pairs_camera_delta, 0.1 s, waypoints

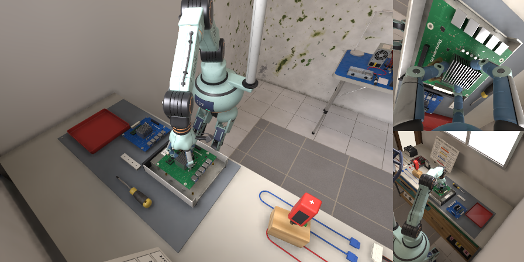R -43 98 734, 3 69 72, -62 58 -54, 47, tips 0 -29 145, 30 16 146, -27 15 146. Base. Camera 703, -3 -69 -72

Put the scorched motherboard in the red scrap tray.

position x=-63 y=-25 z=+25 rotation rx=-0.1 ry=-0.3 rz=-0.3 grip=-15 thumb thumb_x=+0 thumb_y=+22 thumb_z=-10 index index_x=-35 index_y=-15 index_z=-17 middle middle_x=+34 middle_y=-14 middle_z=-18 | base forward=+0 left=+0 turn_left=+0.0
